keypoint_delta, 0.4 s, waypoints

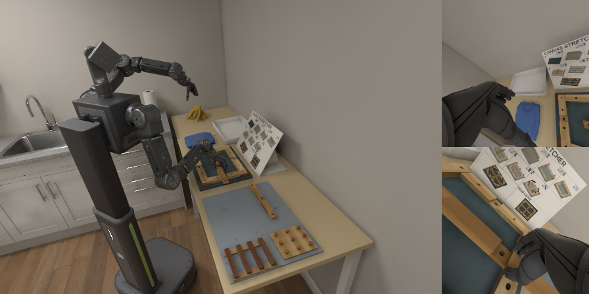R -77 785 1162, -9 100 -4, 95 10 29, 25, tips 13 21 104, 17 58 106, 3 58 105, -11 58 102, -23 54 92. L -213 406 1410, 0 100 0, -50 0 -86, 81, tips 13 10 103, 18 -89 104, 3 -90 105, -11 -90 102, -24 -88 86. Base. Camera 1682, -4 48 88, 100 8 0

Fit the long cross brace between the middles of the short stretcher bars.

R489506595508499502479498495t500522493i500487496m500493498r501497500l500500500 L500500500 B500500500
